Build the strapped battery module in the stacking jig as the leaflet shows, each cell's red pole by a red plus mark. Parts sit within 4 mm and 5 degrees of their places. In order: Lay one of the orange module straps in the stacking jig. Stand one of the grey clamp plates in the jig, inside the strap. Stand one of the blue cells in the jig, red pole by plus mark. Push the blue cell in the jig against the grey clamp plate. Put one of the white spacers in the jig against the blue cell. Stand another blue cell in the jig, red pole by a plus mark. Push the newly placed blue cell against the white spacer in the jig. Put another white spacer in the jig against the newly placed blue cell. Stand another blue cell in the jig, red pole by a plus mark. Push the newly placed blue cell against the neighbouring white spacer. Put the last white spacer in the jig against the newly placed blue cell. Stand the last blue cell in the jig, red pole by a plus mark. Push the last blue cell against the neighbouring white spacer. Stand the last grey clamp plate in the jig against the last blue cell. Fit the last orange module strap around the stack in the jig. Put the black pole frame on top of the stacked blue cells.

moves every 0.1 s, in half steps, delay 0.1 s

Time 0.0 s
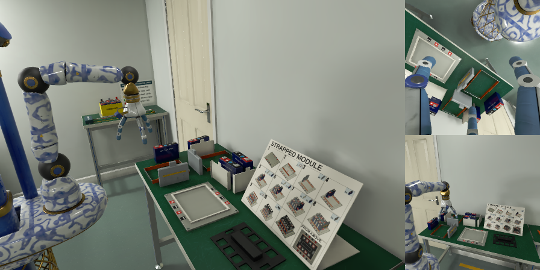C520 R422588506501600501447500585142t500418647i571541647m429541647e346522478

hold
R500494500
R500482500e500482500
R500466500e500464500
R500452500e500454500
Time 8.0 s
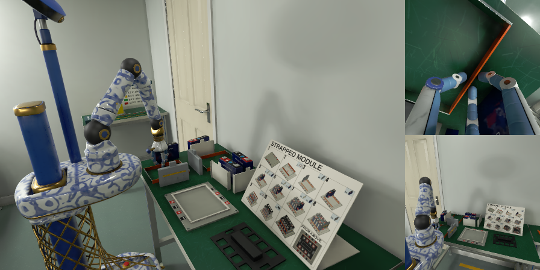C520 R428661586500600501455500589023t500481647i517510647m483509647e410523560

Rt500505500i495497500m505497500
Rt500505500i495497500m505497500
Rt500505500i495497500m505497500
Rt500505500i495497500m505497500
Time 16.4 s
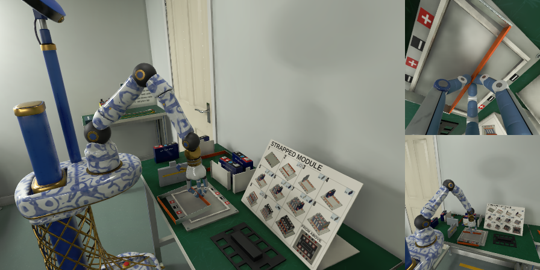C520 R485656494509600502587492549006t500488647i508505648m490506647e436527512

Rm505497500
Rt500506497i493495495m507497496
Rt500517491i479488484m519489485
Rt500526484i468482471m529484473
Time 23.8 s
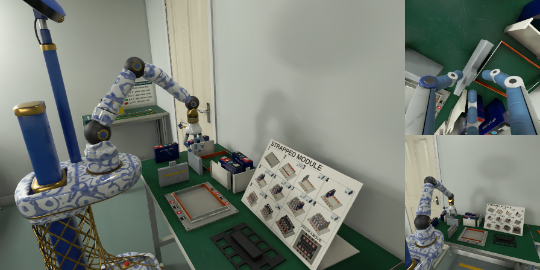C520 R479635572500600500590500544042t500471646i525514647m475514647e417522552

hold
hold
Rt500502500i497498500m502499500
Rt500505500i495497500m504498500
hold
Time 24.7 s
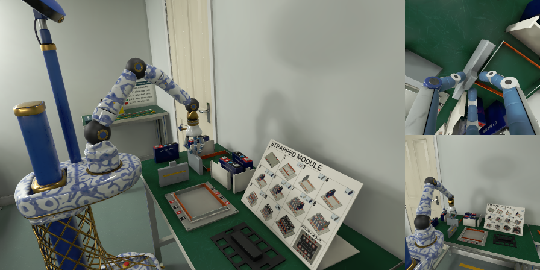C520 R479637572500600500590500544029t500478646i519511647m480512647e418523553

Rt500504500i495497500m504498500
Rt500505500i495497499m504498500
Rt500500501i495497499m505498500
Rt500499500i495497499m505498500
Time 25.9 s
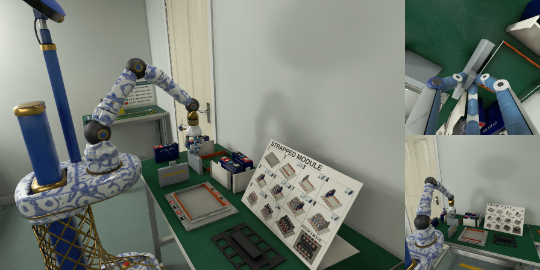C520 R479637572500600500590500544008t500480647i508505646m495505647e418523553

Rt500529482i468481469
Ri468481470
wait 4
R500496498
hold
hold
R500496500
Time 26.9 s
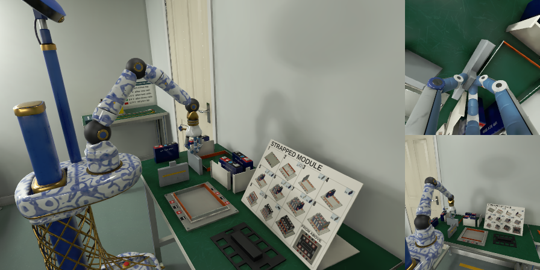C520 R479637572500600500590500544004t500482646i505504645m496504646e418523553

hold
R500494500
R500480500
R500458498500498500500
R499426492500494500500
R495400485500490500500
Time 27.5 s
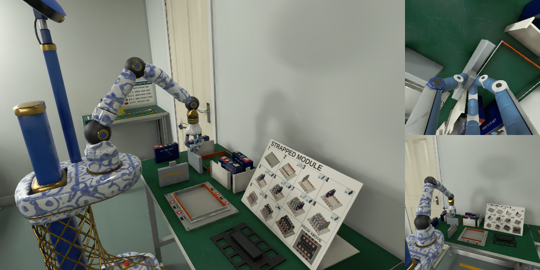C520 R479633572500600500590500544004t500482646i505504645m496504646e417521552

R491390469500478500500
R488392451500466500500
R484400436498454502500
R482410426498446502500
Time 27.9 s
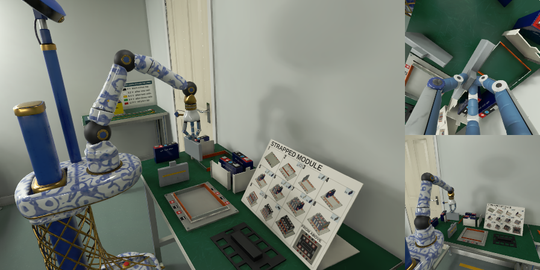C520 R477612566501600500582499557004t500482646i505504645m496504646e408512542

R480430416498438502500
R479454406498432500500
R479484398498426500500
R483508393498422502500
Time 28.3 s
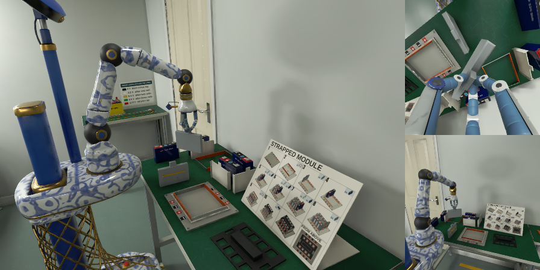C520 R473597549501600500550499586004t500482646i505504645m496504646e399505529

R493530392496424503500
R499546397496428501500
R506556400498432500500
R509564405498436500500
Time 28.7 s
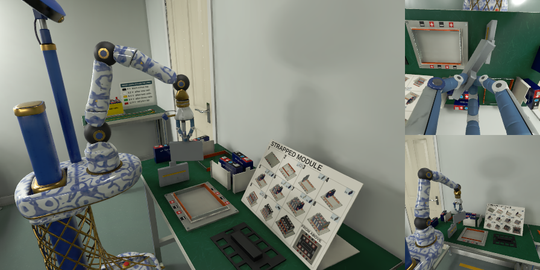C520 R471603527501600499499501600004t500482646i505504645m496504646e398504523

R514578421498446500500
R512588439498458500500
R508574464498476500500e554524506
R504554485498490498500
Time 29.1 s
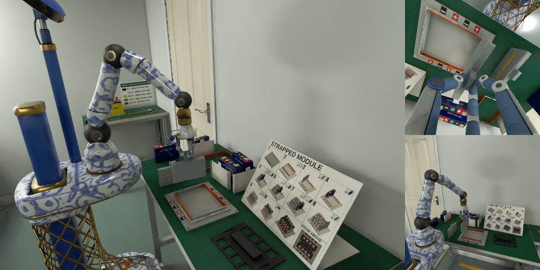C520 R474621509501600499458501591004t500482646i505504645m495504646e411509521

R500526498
hold
R500498500
hold
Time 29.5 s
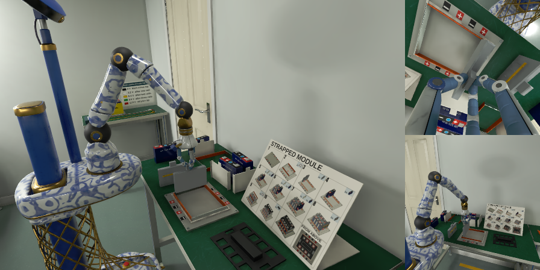C520 R474627508502600498456502590004t500482646i505504645m495504646e413510522

R501498504498500502500
R506498511495500509500
R511502520494500515500
R509512517496500513500
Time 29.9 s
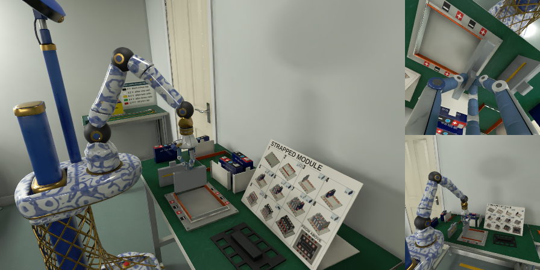C520 R475627509497600496456502590004t500482646i505504645m495504646e417512524

R505518507
R504512501
R507504503500500498500
R505504503501500496500
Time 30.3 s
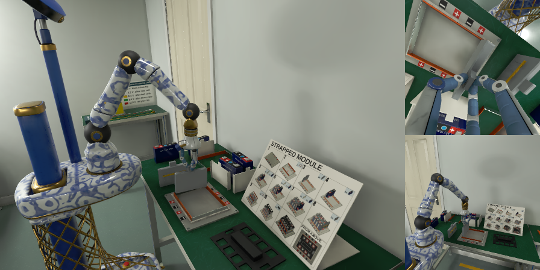C520 R476630511493600495456501590004t500482646i505504645m495504646e420514525

R496508499503500493500
R489512496505500491500
R487512496505500491500
R484510501503500491500
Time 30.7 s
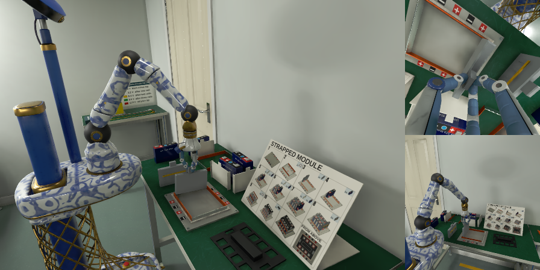C520 R476632511497600497456502590004t500482646i505504645m495504646e419514524

R485506507
R489504508502500498500
R497506505
hold
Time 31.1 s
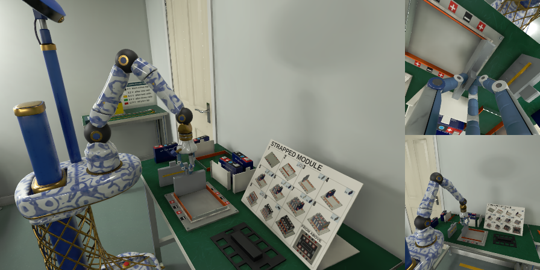C520 R473635512501600499456502590004t500482646i505504645m495504646e418513523

hold
R500502500t500522488i475485479m524485479
Rt500508496i491494494m509494494
Rt500499500i501500500m499500500
Rt500499500i501500500m499500500
Rt500499500i501501500m499501500
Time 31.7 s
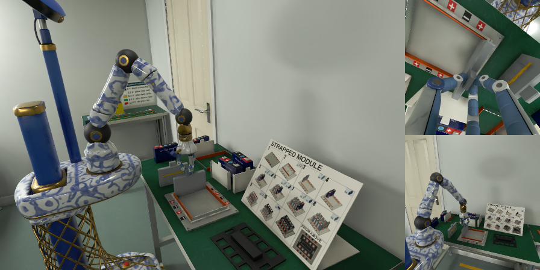C520 R473635512501600499456502590007t500481646i506505646m495505646e418513523

Rt500499499i501501499m499501499
Rt500495500i506503500m494503500
Rt500490500i512506500m487506500
Rt500492500m487506500
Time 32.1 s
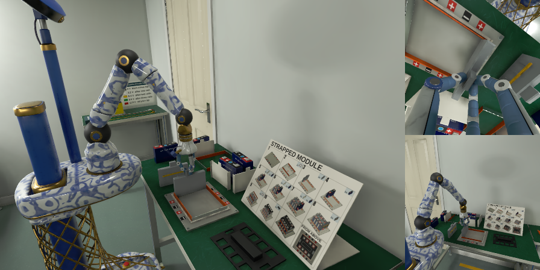C520 R473635512501600499456502590013t500478646i509507645m492507646e418513523

Rt500498500i508504501m491504500
Rt500502500
Rt500504501
Rt500504500
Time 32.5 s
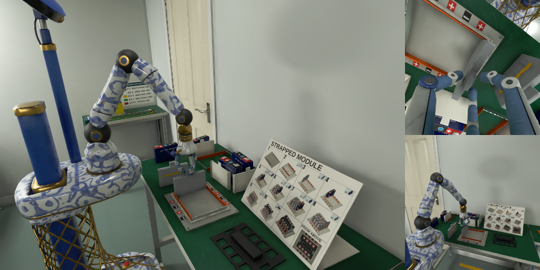C520 R473635512501600499456502590034t500472646i520512646m480512646e418513523

Ri501500500
Rt500501500
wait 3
R500502500
hold
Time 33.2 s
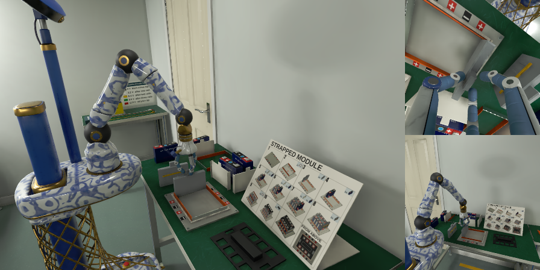C520 R473635512501600499456502590033t500476647i521512646m479512646e418513523

hold
hold
R500482500
R500464502t500497500i503501500m497501501
R495452509t500492500i508504500m492504501
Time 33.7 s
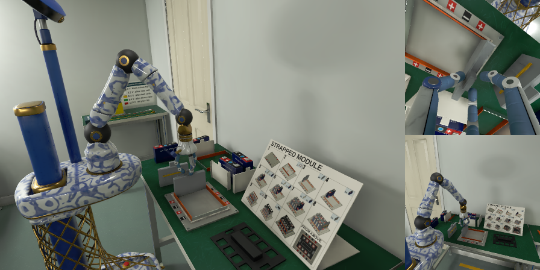C520 R473633512501600499456502590033t500475647i521512646m479512646e416511523

R489452522t500487500i512507500m488507500
R477470548t500484500i515509500m485509500
R463488575t500487500m488507500
R455498594i507504500
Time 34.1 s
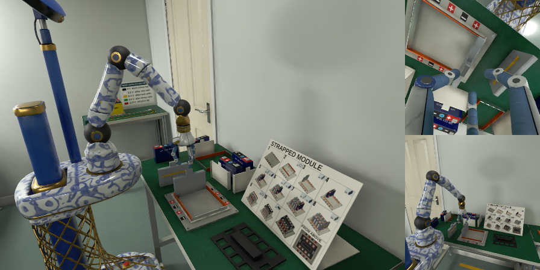C520 R470626519501600499456502590063t500460647i534520647m466520647e407508525

R450500601
R450500603
R450500603
R450500603
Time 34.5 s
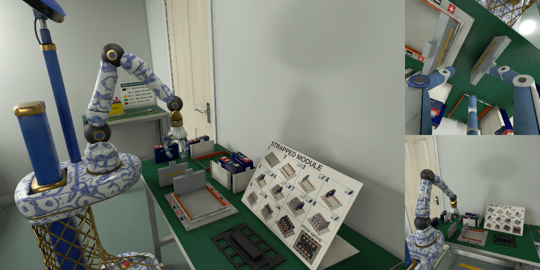C520 R461626537502600498456502590074t500455647i539522647m461522647e402506528

R450500603502498502500
R450500603
R452502605e486504537
R454504605
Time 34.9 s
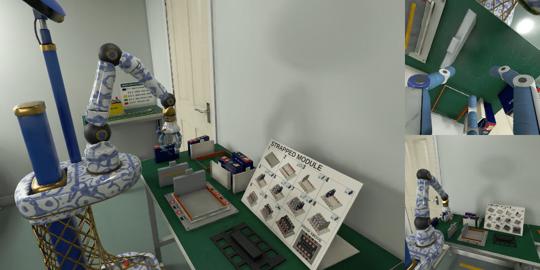C520 R449626562501600499456501590074t500455647i539522647m461522647e397506535

R456504606
R459506608
R461506610
R463508611
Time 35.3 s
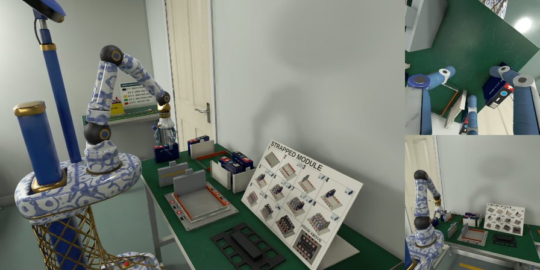C520 R440627585501600499456501590074t500455647i539522647m461522647e396509545

R467510607
R471514598
R477516583
R487522555
